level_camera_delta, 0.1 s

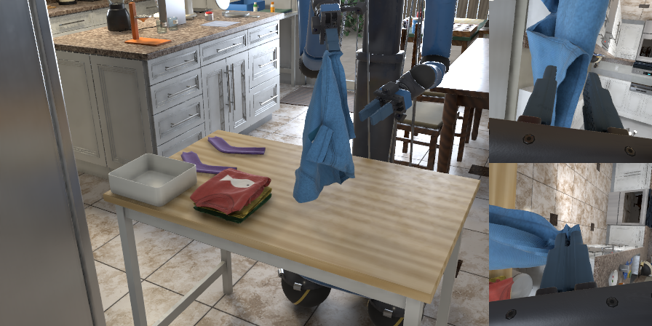R 215 273 1274, 0 53 -85, -5 -85 -53, 3. L 328 471 1328, -78 34 -52, 56 0 -83, 31. Base. Camera 1505, -1 41 91, 100 3 0

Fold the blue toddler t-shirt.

R500500500500500500497 L500504500500500500500
